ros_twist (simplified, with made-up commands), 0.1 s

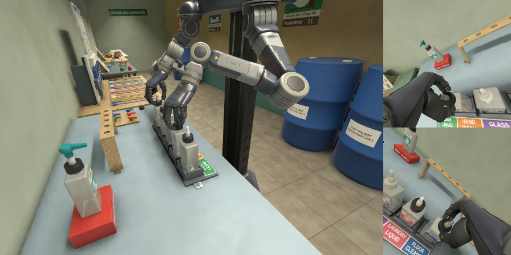R 401 -71 949, 0 1 -100, 99 -15 0, 28, tips 14 25 124, 24 68 125, 6 68 125, -10 43 56, -22 42 51. L 468 188 950, 0 -1 -100, -99 -17 0, 32, tips 15 -23 124, 23 -71 125, 7 -69 125, -10 -40 66, -21 -39 59. Base. Camera 759 663 1222, -53 -71 -46, -79 62 -5

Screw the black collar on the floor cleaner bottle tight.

right_twist: {linear: {x: 0.000, y: 0.000, z: 0.000}, angular: {x: 0.03, y: 0.00, z: 0.68}}
right_gripper: {position: 0.032}
right_thumb: {thumb_x: -0.005, thumb_y: -0.018, thumb_z: 0.000}
right_index: {index_x: 0.002, index_y: 0.013, index_z: -0.001}
right_middle: {middle_x: 0.000, middle_y: 0.017, middle_z: 0.002}
right_ring: {ring_x: 0.000, ring_y: 0.000, ring_z: 0.000}
right_little: {little_x: 0.000, little_y: 0.000, little_z: 0.000}
left_twist: {linear: {x: 0.000, y: 0.000, z: 0.000}, angular: {x: 0.02, y: 0.02, z: -0.75}}
left_gripper: {position: 0.032}
left_thumb: {thumb_x: 0.002, thumb_y: 0.022, thumb_z: 0.006}
left_index: {index_x: 0.000, index_y: 0.000, index_z: 0.000}
left_middle: {middle_x: 0.000, middle_y: 0.000, middle_z: 0.000}
left_ring: {ring_x: 0.000, ring_y: 0.000, ring_z: 0.000}
left_little: {little_x: 0.000, little_y: 0.000, little_z: 0.000}
cmd_vel: {linear: {x: 0.000, y: 0.000}, angular: {z: 0.00}}
